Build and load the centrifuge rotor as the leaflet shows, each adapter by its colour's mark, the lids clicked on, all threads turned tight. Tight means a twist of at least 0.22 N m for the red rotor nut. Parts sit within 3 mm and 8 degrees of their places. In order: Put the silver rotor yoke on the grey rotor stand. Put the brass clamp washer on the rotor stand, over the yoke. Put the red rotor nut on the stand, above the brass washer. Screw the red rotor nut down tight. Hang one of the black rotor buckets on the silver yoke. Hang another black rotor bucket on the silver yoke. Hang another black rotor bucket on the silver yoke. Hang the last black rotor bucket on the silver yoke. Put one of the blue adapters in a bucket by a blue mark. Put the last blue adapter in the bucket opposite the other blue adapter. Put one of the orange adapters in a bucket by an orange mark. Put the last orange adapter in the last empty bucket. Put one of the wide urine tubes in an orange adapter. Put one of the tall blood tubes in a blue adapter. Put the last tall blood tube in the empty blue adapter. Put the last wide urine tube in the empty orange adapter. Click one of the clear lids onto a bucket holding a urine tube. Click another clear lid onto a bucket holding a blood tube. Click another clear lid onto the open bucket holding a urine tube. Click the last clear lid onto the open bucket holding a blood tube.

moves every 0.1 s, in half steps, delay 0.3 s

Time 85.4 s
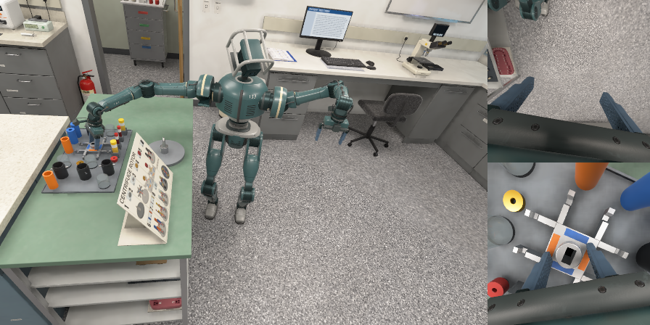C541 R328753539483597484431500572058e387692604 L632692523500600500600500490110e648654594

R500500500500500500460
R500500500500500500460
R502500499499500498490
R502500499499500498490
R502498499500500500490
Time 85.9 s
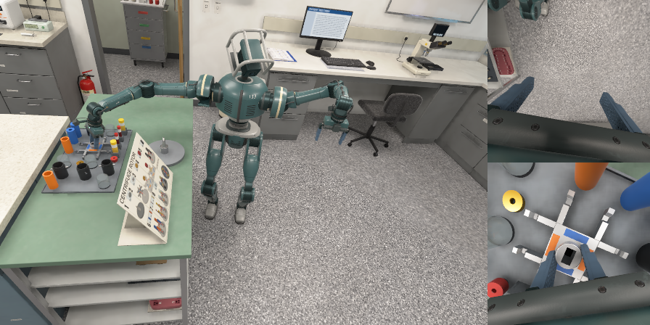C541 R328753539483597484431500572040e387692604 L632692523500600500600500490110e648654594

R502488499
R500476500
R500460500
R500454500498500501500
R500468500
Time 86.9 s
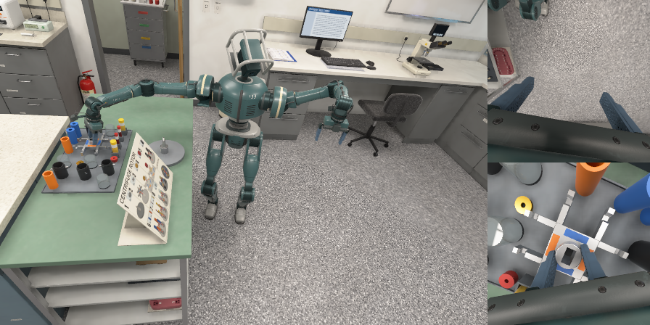C541 R328746539483597484431500572040e387691605 L632692523500600500600500490110e648654594

R506404499500496500500
R531426501500486500500
R557456502500474500500
R569478504500468500500
R574492504499466498500
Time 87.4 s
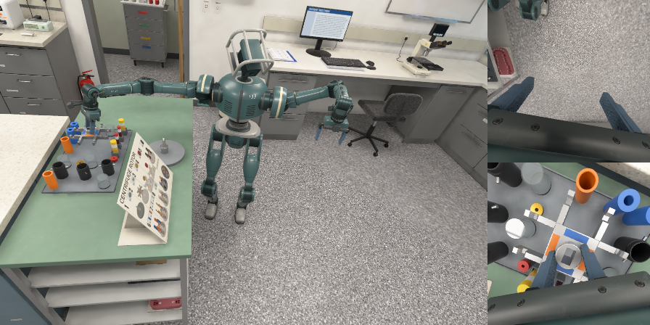C541 R330725539483597483428500569040e387688605 L632692523500600500600500490110e648654594

R578498503499464498500
R579498505500464500500
R576496504500464500500
R578496503499464498500
R578496503501464497500
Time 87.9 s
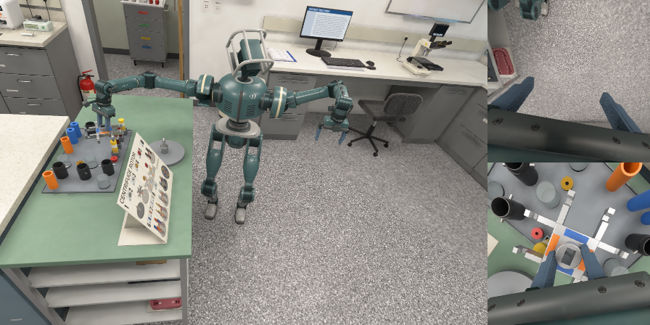C541 R348722540489597479411500546040e387685617 L632692523500600500600500490110e648654594

R576496504502464499500e503500521
R577496506500464500500
R577496506500464500500
R576496504500464500500
R576496504499466498500
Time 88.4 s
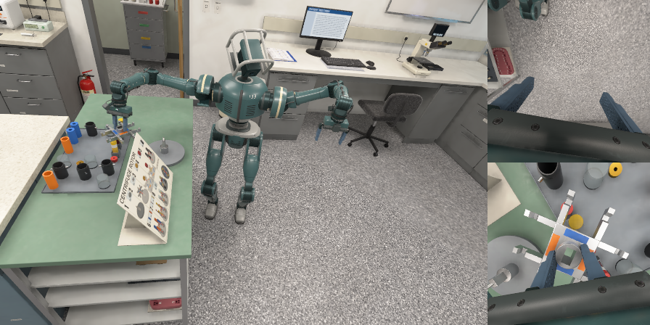C541 R369722542496597477401499513040e388683626 L632692523500600500600500490110e648654594

R576496504499466498500
R577496506500464500500
R576494507500464500500
R575494505499466498500
R575494505500466500500
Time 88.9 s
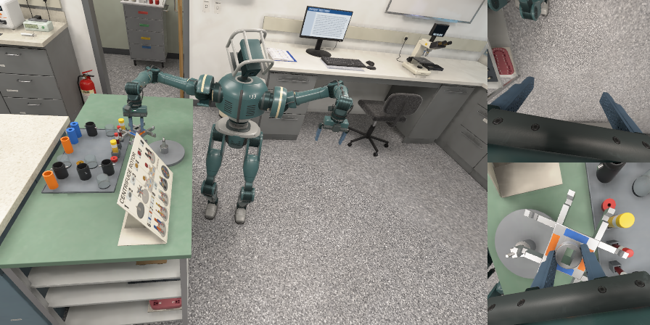C541 R390722543504597476402499479040e389682630 L632692523500600500600500490110e648654594

R577496506500464500500
R573496506500466500500
R567496505499470498500
R550502503499476498500
R534506503500484500500
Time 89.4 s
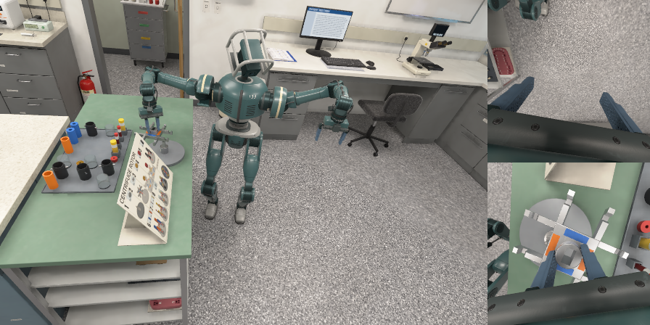C541 R411722545511597479415499448040e389682629 L632692523500600500600500490110e648654594

R517504502500492500500
hold
hold
hold
R501498502502500499500
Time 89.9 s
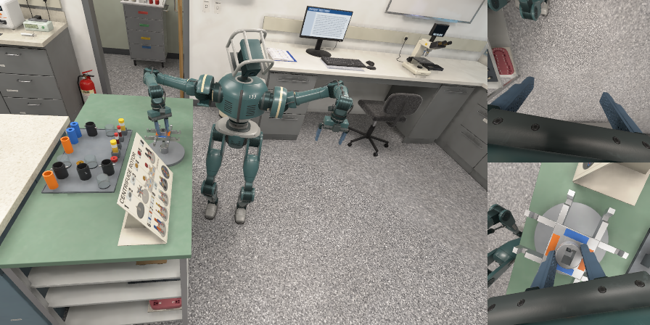C541 R421723546515597481424499435040e389683626 L632692523500600500600500490110e648654594

R501500502
R500506500
R500510500e499508498
R501518502
R500524500
R500532500
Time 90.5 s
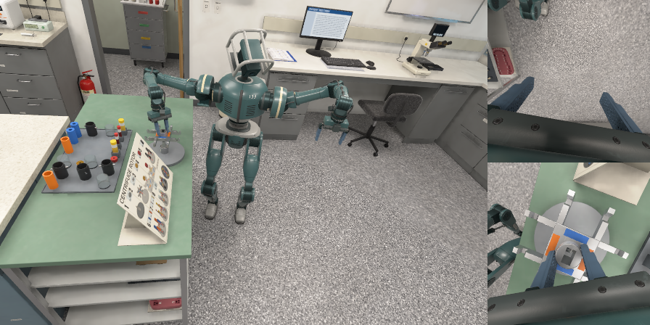C541 R421724546515597482424500435040e388683626 L632692523500600500600500490110e648654594

R501538502
R499540503
R498538501
R501528502501500502500
R501516502
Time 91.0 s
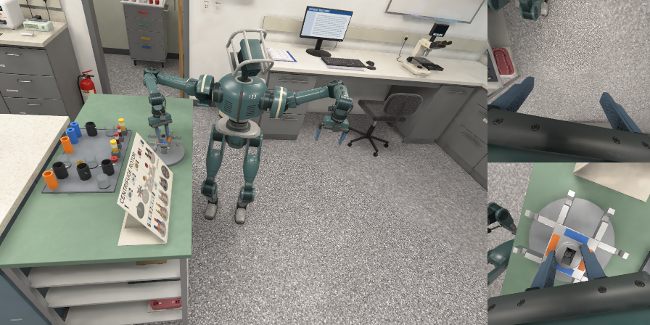C541 R421735546515597482424499435040e389683627 L632692523500600500600500490110e648654594

hold
hold
R500502500500500500510
hold
hold
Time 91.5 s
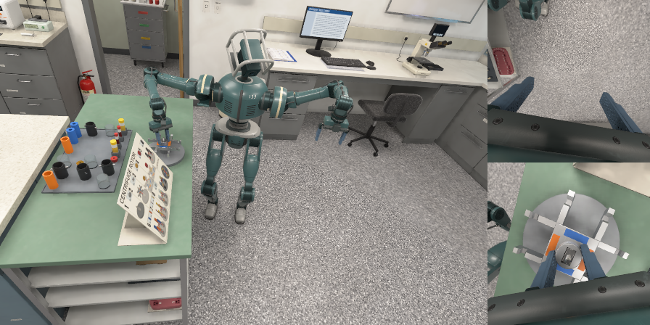C541 R421739546514597482424499435040e389683627 L632692523500600500600500490110e648654594

hold
R501496502
R501480502
R501460502
R510444510
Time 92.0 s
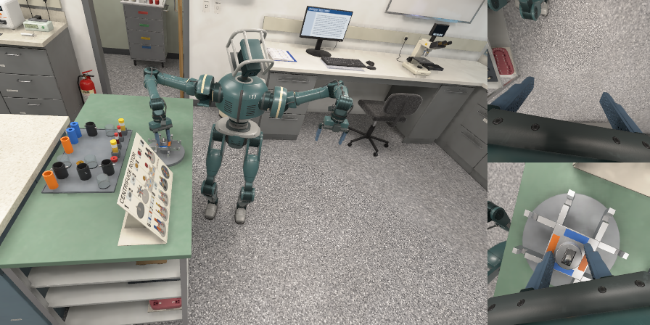C541 R421740546514597482424499435050e389683627 L632692523500600500600500490110e648654594

R520434519
R527432526
R530434531
R529442530
R523452524
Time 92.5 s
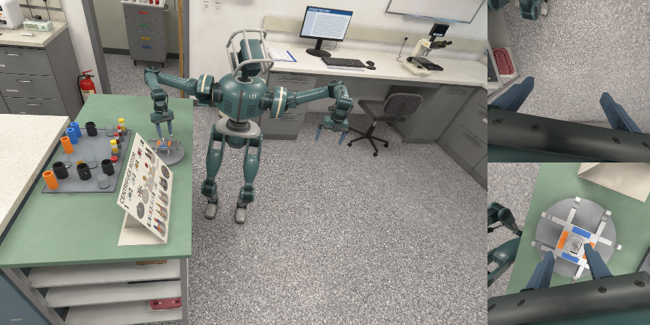C541 R424726549514597482424499435050e389683628 L632692523500600500600500490110e648654594

R514474513
R505492504
hold
hold
B504501500
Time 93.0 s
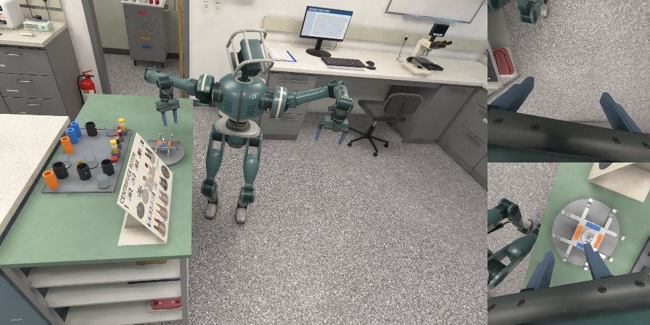C541 R430714555514597482424498435050e389683629 L632692523500600500600500490110e648654594

B514503500
B528507500
R501502495502500499500 B541510500
B550512500
B555513500
B555513500
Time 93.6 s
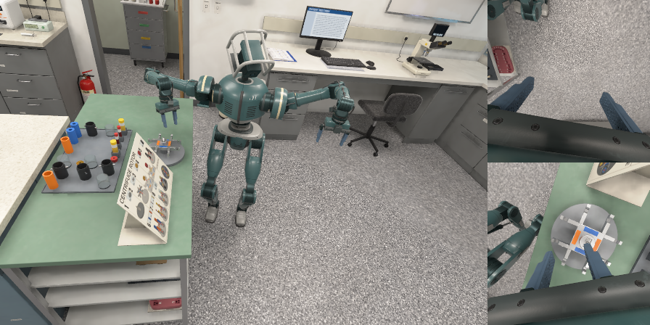C541 R430714550514597481424498435050e390683623 L633691517500600499600500490110e649654588

B551512500
B542510500
B530507500
B516503500
hold
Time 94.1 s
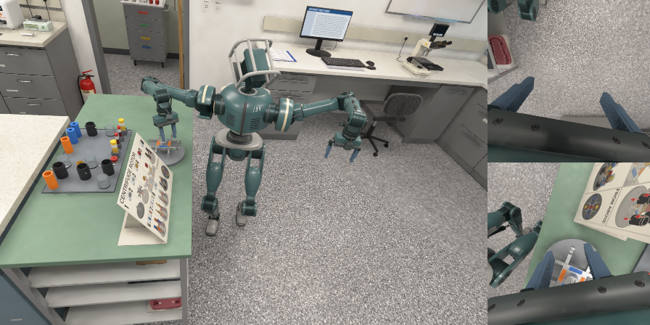C541 R435714517514597482424499435050e395683589 L637692484500600500600500490110e654654554

hold
hold
hold
hold
hold
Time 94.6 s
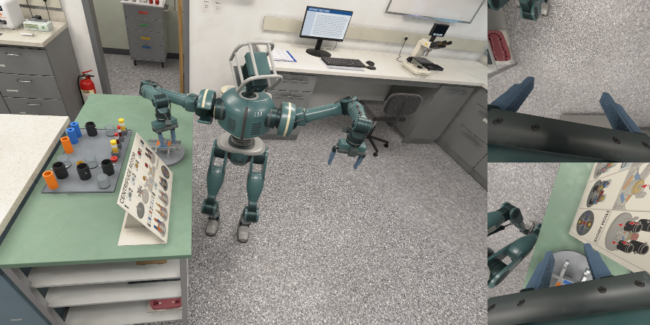C541 R435714511515597482424499435050e395683585 L638692479500600500600500490110e654654550

hold
R481504507500510500500
R460508514500520500500
R445512520497528499500
R436514521497532499500
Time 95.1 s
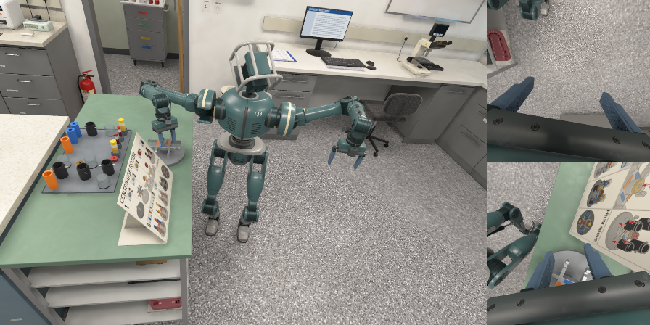C541 R435714511514597482424499435050e395683585 L638692479500600500600500490110e654654550

R430516522499536498500
R429516520499536498500
R428516519498536501500e522498543
R427516517498536501500
R429516513498536501500
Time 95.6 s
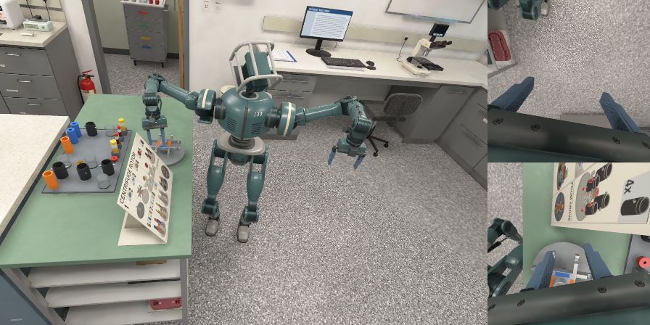C541 R418718516510597477408500460050e401680600 L638692479500600500600500490110e654654550

R428516511498538501500
R430516510498536501500
R429516509498536501500
R428516507498536501500e500502500
R427516505498536501500
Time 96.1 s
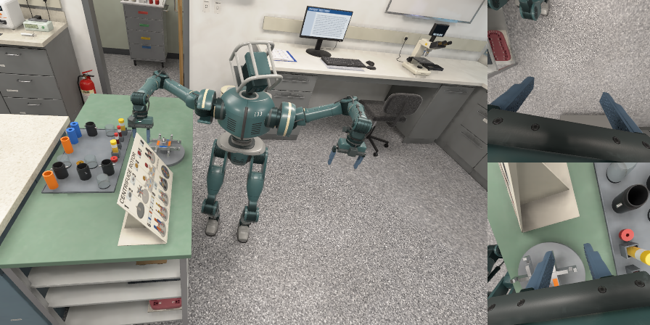C541 R399722520501596473400500494050e406678609 L638692479500600500600500490110e654654550

R429514502497536502500
R430516499497536502500
R429516497498538501500
R426516496498538501500
R427516494499536503500e484508477
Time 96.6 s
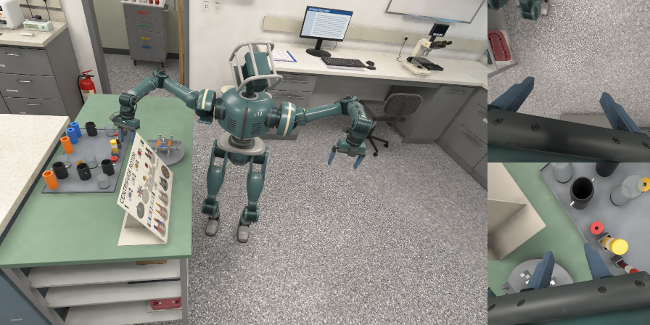C541 R379727521492596473404500528050e406678609 L638692479500600500600500490110e654654550

R430516494499536503500
R430518490498536504500
R429520488498536504500
R428520486499536503500
R429520485498536501500
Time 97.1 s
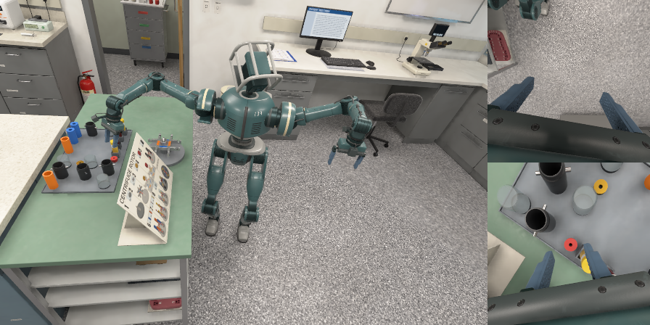C541 R359731520482595476420500560050e402678602 L638692479500600500600500490110e654654550

R430520483499536503500
R429520481499536503500
R430520478498536504500
R430522475498536504500
R432534474500536504500
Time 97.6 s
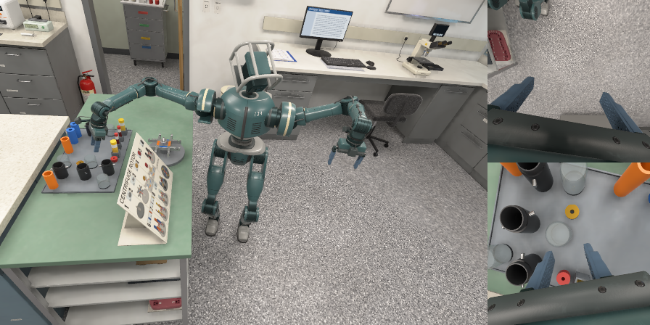C541 R339737515473595483445500584050e396681589 L638692479500600500600500490110e654654550

R440548477500532504500
R460554484499520503500
R482548492499508503500
R495528499
hold
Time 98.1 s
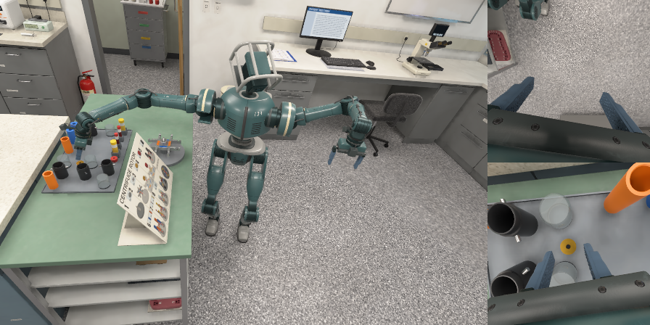C541 R322747509467594491474500597050e393688569 L638692478500600500600500490110e654654550

R500500500500500500500
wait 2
R501520495
R502536492
R501534495
R500522500
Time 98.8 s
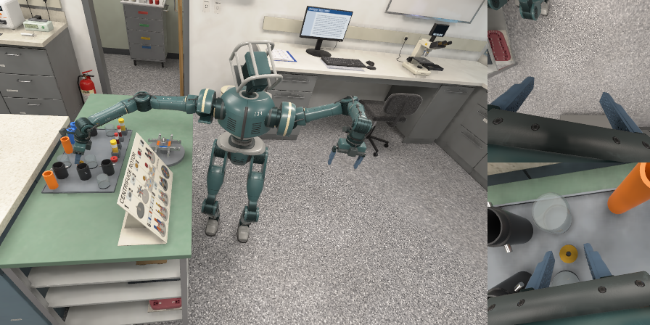C541 R320752509467594492476500597050e393690565 L638692479500600500600500490110e654654550

hold
hold
hold
R500506500502500499460
R500506500502500499460
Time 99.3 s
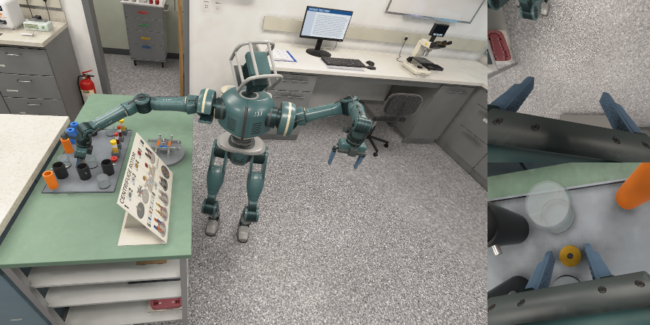C541 R320759508466594491476501597050e393692563 L638692479500600500600500490110e654654550

R499506503502500499460
R499506503502500499463
R499506503
hold
R499496503
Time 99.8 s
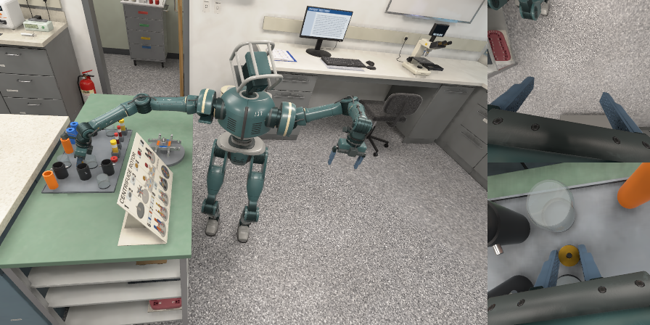C541 R321759507467594491476501597032e393692562 L638692479500600500600500490110e654654550

R499476503
R500448500
R500426500
R500418500
R502424499
R500446500
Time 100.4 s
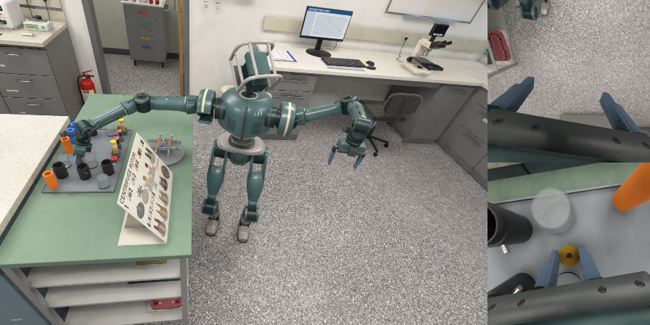C541 R321753508467594492476500597032e393691564 L638692479500600500600500490110e654654550

R500476500
R500496500
hold
hold
B496499500
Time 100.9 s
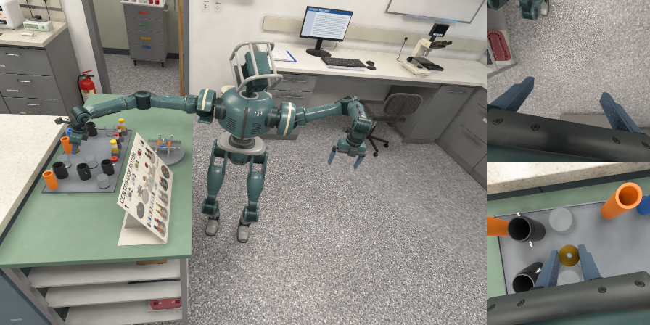C541 R321737508467594492476500597032e393688565 L638692479500600500600500490110e654654550

B488497500
B475494500
B463492500
B453489500
B446487500
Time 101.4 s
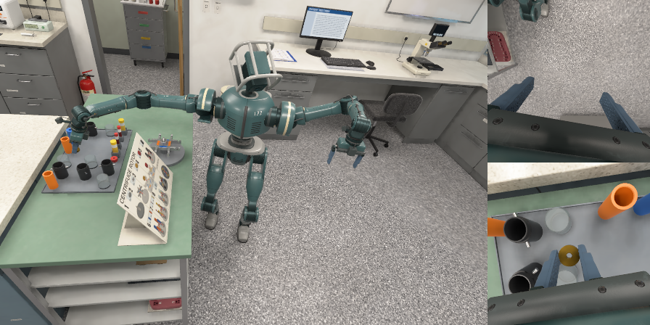C541 R320737511467594492476500597032e392688567 L637692482500600500600500490110e654654552

B441486500
B439486500
B441487500
B446488500
B454489500
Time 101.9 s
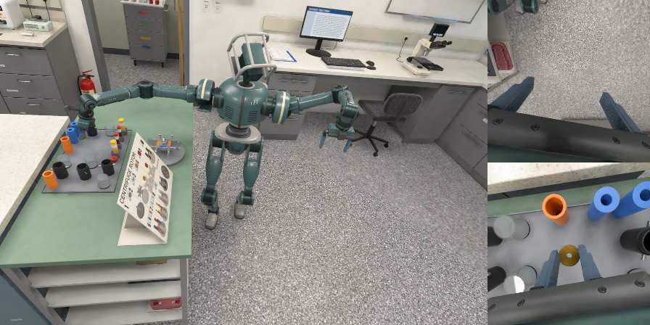C541 R316737543467594492476500597032e388688601 L633692514500600500600500490110e649654586

B463491500
B474494500
B487497500
hold
hold
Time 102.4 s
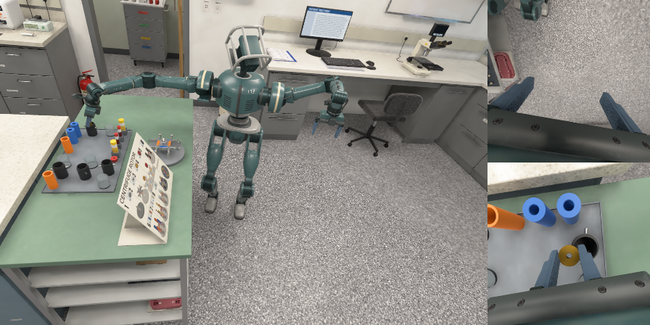C541 R313737567467594491476500597032e385688622 L630692538500600499600500490110e647654607

hold
hold
hold
hold
R503498498500498500500
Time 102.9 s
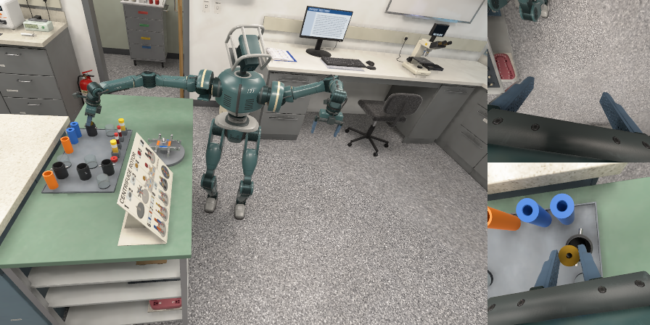C541 R313737568467594492476500597032e385688625 L630692539500600500600500490110e646654610

R527494494500490500500
R553490488500480500500
R573486483500472500500
R583486480499466498500
R589486479501464497500
